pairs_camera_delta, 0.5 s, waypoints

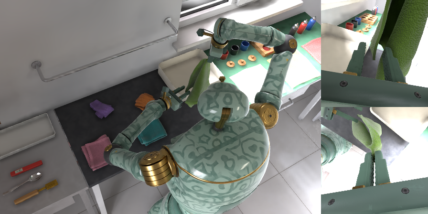R 222 -214 1378, -13 42 90, 20 -88 44, 5. L 126 -83 1570, 75 -46 46, 65 65 -40, 30. Base. Camera 1451, 6 -56 -83

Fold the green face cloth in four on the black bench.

R: position x=+0 y=+0 z=+0 rotation rx=+0.1 ry=-0.6 rz=-0.7 grip=+2 | L: position x=+6 y=-4 z=+4 rotation rx=+0.0 ry=+0.1 rz=+0.4 | base forward=+0 left=+0 turn_left=+0.0
